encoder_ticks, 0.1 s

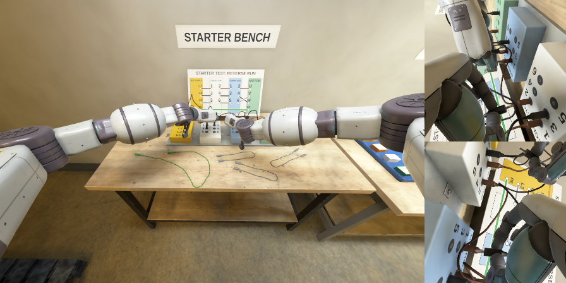R joints 108 37 -117 95 -7 -48 42, 909 -158 125, 79 -46 -40, 53 84 8, 0, tips 24 45 132, 30 70 135, 8 56 79. L joints 94 37 -88 92 37 -22 -21, 896 24 154, 84 2 -54, -6 100 -6, 0, tips 25 -45 133, 27 -70 135, 9 -56 79. Torso joints 508. Base. Head 0 43. Camera 180 0 623, 73 0 -68, 0 -100 0
3275,2472,716,3131,1967,1498,2523,0,24,45,132,30,70,135,8,56,79,3112,2474,1044,3092,2464,1799,1809,0,25,-45,133,27,-70,135,9,-56,79,508,0,0,2048,2047,2537

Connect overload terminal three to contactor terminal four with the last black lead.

3274,2472,716,3130,1967,1499,2523,0,28,56,127,30,59,129,9,56,78,3113,2474,1042,3090,2466,1801,1808,0,26,-55,129,30,-58,127,9,-56,78,508,0,0,2048,2048,2537
